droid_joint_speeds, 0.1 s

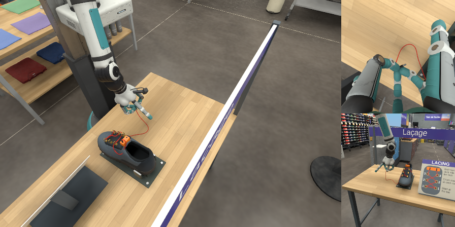R joints 27 47 109 37 28 49, 526 -153 139, 13 25 -96, -31 -91 -28, 2, tips 0 -8 134, 101 -33 139, 6 8 135, -6 6 134, -101 -33 139. Torso joints 859. Base. Camera 1028 -482 849, -39 46 -80, 76 65 0

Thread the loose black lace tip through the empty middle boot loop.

[0.27, -0.10, 0.09, 0.34, 0.04, 0.73, 1.00, 0.000, 0.000, 0.000, 0.000, 0.000, 0.000, 0.000, 0.000, 0.000, 0.000, 0.000, 0.000, 0.000, 0.000, 0.000, 0.000, 0.000, 0.000, 0.00]
